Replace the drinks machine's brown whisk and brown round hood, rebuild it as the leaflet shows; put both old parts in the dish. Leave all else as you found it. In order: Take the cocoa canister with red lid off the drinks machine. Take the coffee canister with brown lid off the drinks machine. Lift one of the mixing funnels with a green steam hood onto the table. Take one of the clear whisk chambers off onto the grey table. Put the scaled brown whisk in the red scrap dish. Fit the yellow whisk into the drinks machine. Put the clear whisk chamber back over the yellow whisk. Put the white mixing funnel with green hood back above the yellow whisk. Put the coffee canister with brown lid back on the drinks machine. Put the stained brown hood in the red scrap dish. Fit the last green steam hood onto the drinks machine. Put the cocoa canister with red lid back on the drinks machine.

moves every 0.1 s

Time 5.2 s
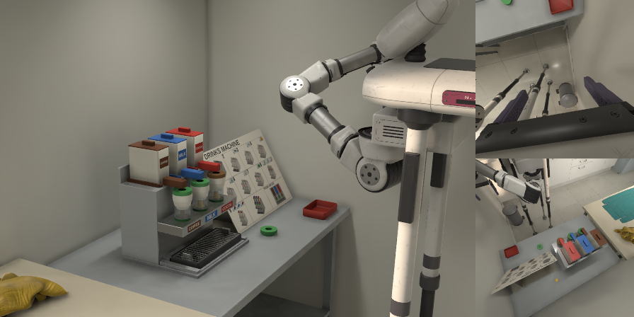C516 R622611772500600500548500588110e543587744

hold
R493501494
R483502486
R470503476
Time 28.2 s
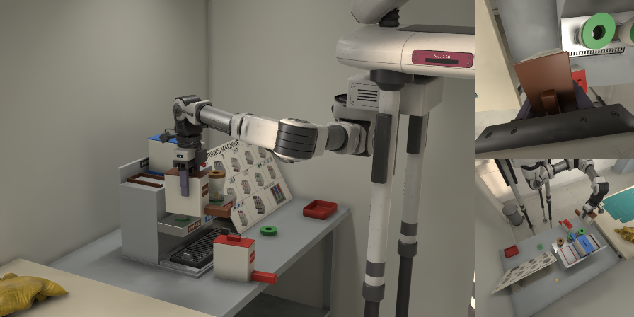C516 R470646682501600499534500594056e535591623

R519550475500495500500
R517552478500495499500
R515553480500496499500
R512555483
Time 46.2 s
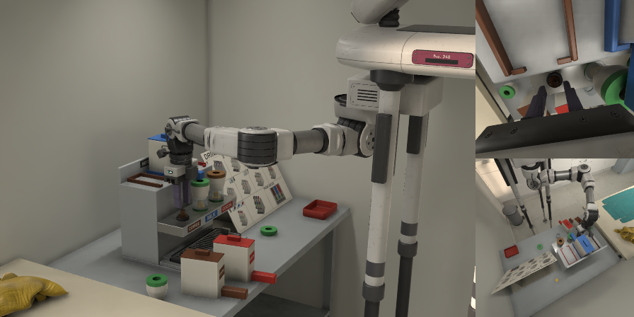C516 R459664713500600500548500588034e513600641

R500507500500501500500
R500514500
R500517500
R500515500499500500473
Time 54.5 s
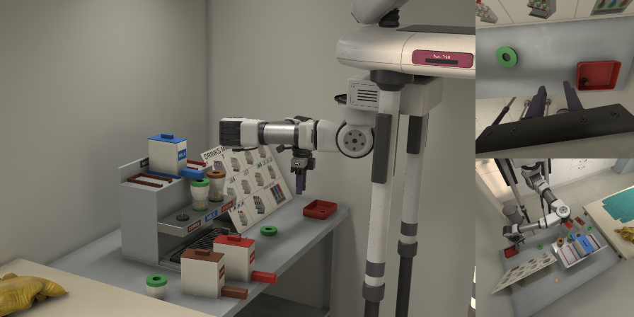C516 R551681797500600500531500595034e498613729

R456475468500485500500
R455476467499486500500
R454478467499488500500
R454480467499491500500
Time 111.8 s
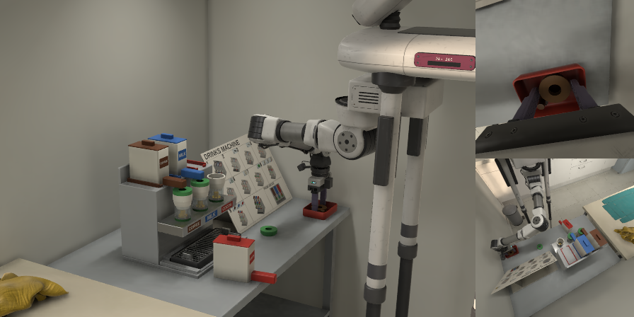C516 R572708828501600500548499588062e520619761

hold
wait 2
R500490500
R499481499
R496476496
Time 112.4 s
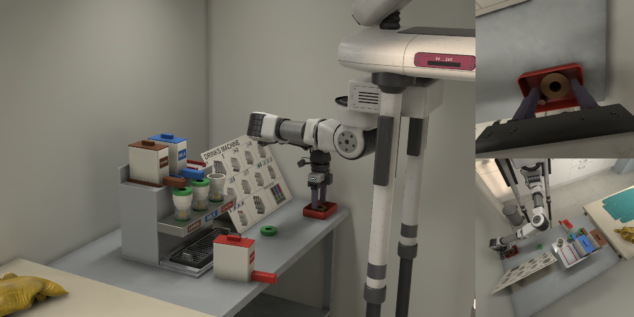C516 R572703827500600500548499588064e519617761

R492479490
R481482481
R472485470500501500514
R465489463500503500500
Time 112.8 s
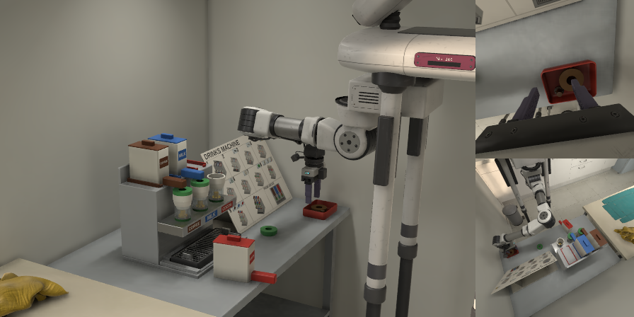C516 R564696818500600501549499587064e512611753

R464492460500504500500
R463496460499504500500
R463498460499505500500
R462501460500505500500
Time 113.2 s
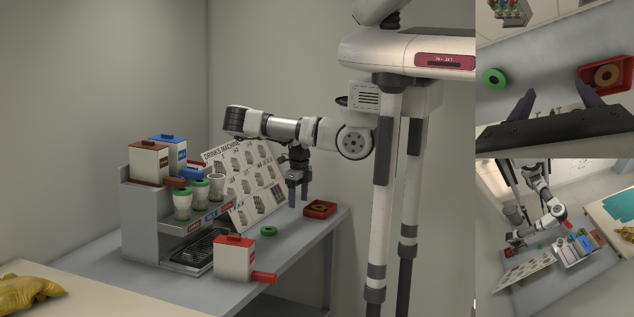C516 R549695802500600501554499584078e501606736

R462503459500505500500
R462505460500504500500
R463507461499503500500
R464511462499502500500
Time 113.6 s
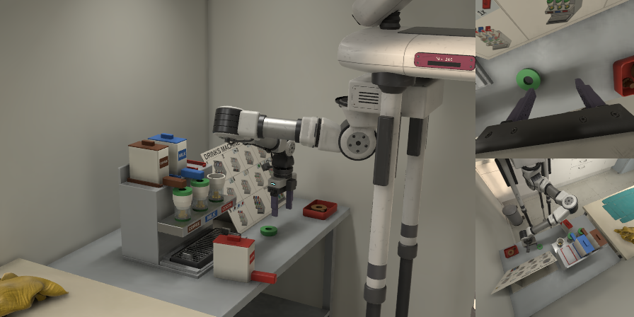C516 R535697785500600500558499581078e495603716

R467514465
R475516474
R485516485
R494511494
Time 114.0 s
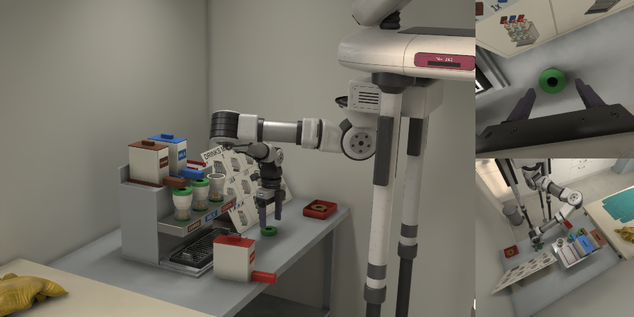C516 R526703776500600500559500581078e493604704

R498504498500500500500
hold
hold
hold
R498506501
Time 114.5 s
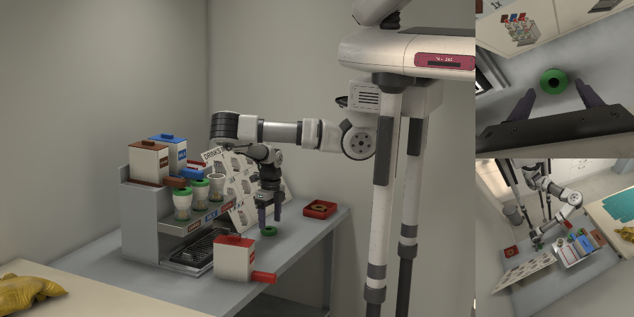C516 R526704776500600500559500581078e493604703

R497512501
R497515501
R499513501500500500475
R500508500
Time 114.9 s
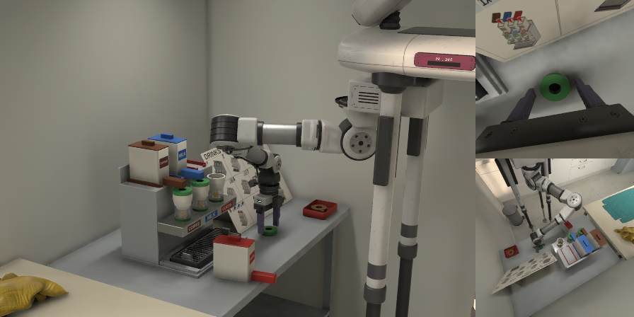C516 R525709776500600500559500581078e493607704

R500504500
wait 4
R500500500500500500496
hold
hold
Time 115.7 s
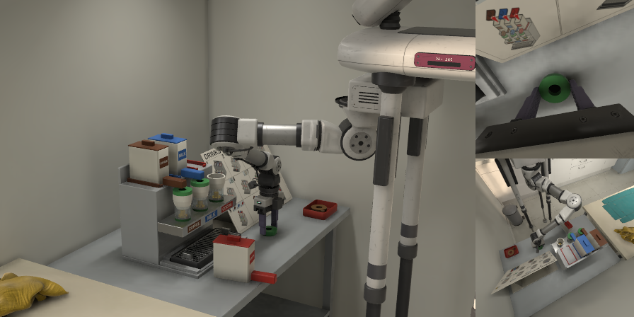C516 R525710776500600500559500581056e493608705

R500489500
R500478500
R500471500
R500474500
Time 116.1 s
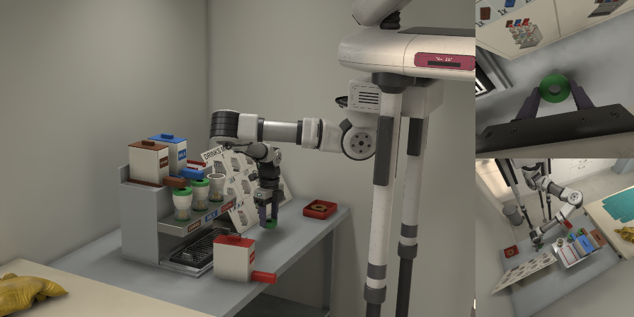C516 R525701776500600500559500581056e493603703

R500483500
hold
hold
hold
R498489500
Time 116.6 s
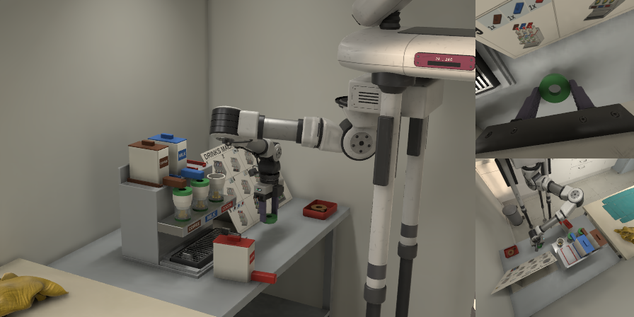C516 R525698776500600500559500581056e493600702

R495477499
R491462497e502479484
R489454496500499500500
R486448495500498500500
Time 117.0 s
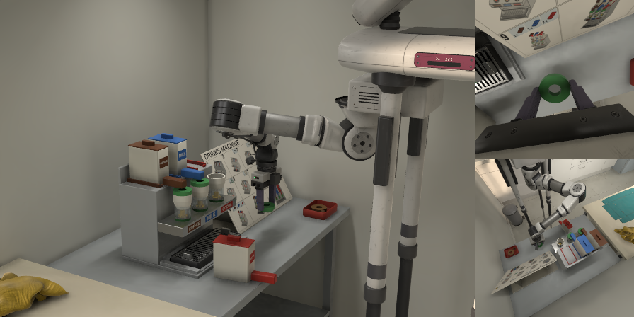C516 R523688775500600500559500581056e494593697

R483448493500497500500
R480449492500496500500
R477451490500495500500
R473454489499495500500e506489473
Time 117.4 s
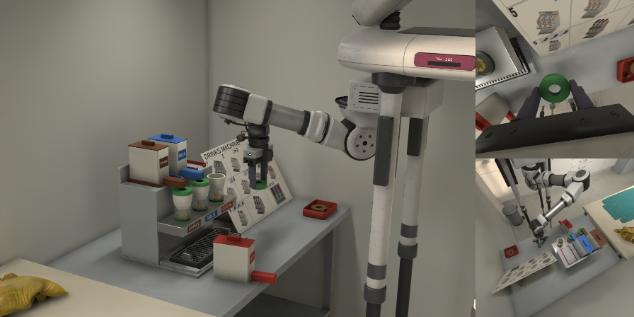C516 R515665772500600501554500584056e497581687

R469457486499495500500e504500471
R465462483500496500500e505501472
R461467481500496500500
R457475479
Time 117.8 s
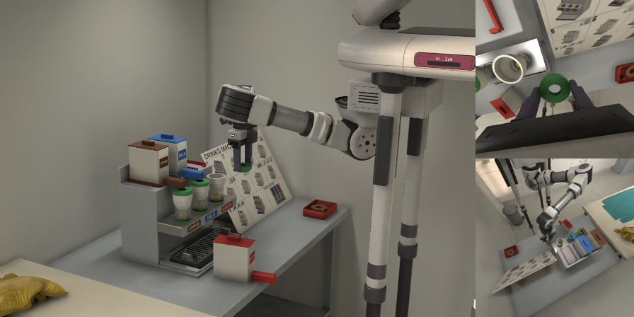C516 R502649765500600500549500587056e500580676

R455484477
R457496478500499500500
R464506481
R477512488
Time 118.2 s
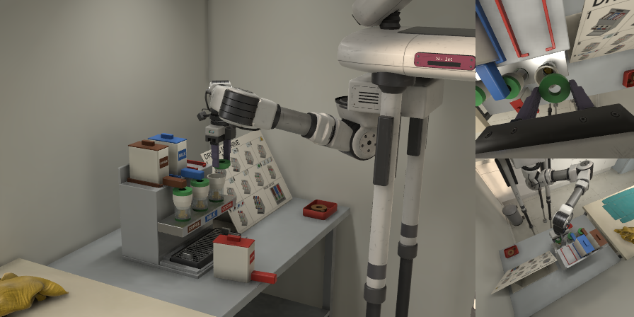C516 R487645757501600501548499588056e502582668

R489513494
R497509499
hold
hold
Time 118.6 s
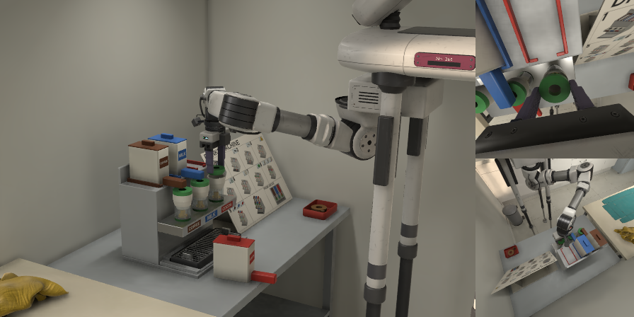C516 R482650755500600500548500588056e501584667

hold
R501503500
R501505500499500500500
R500507500
R500506500
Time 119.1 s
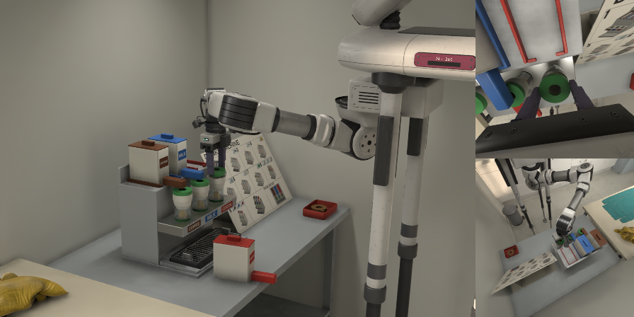C516 R483651755500600500548500588056e501584668

R500506500
R500505500
R500505500
R500504500
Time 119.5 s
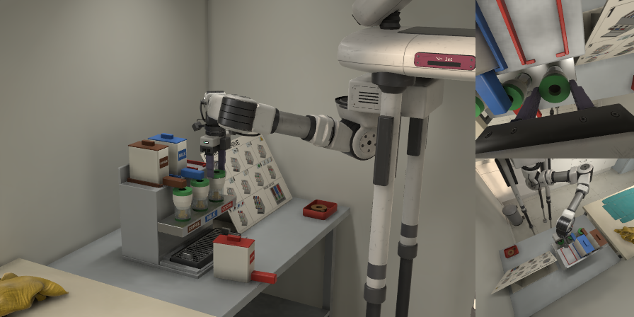C516 R482653755500600500548500588056e501585668

hold
hold
R500501500500500500522
hold
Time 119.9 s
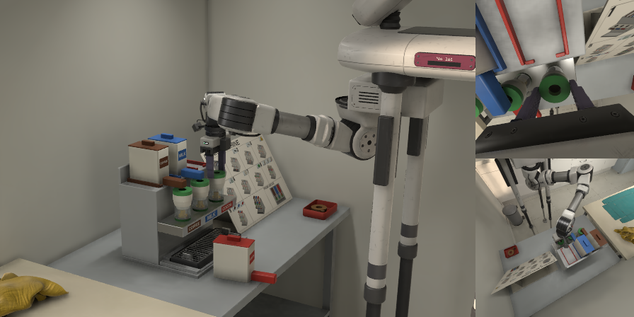C516 R483654755500600500548500588057e501586668

hold
hold
R500500500
hold
R500496500
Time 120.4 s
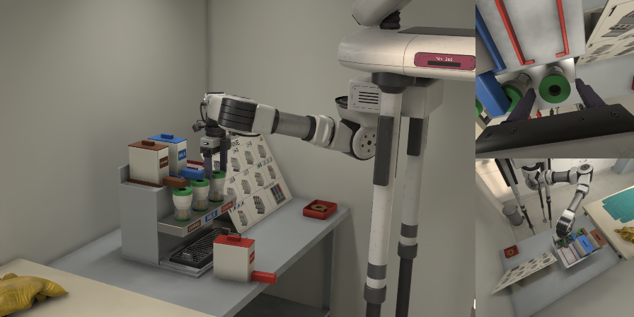C516 R483654755500600500548500588078e501586668

R500489500
R505485496
R513487490
R522493480
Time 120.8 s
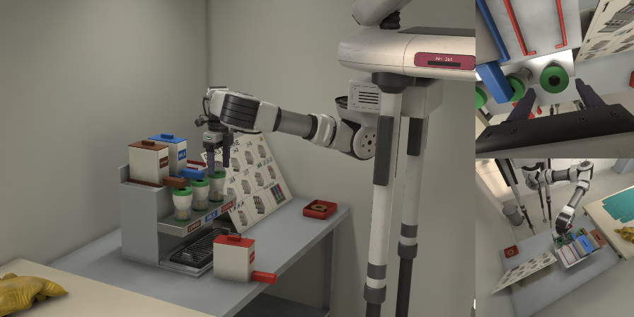C516 R486649753500600500548500588078e502583666

R528500469500499500500
R528507459500498500500
R524512453500496500500
R519517451500495499500
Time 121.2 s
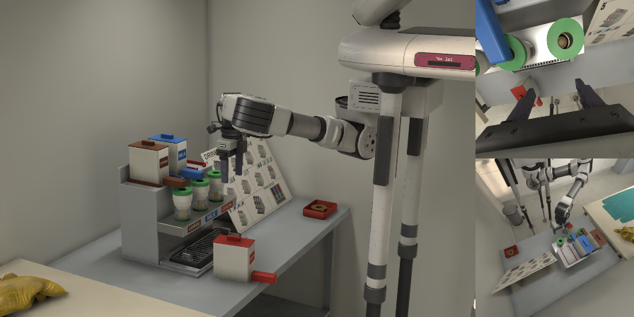C516 R496652739500600500546501589078e510582651

R515520451500494499500
R511523451500494500500
R507524451500494500500
R504526451500495500500
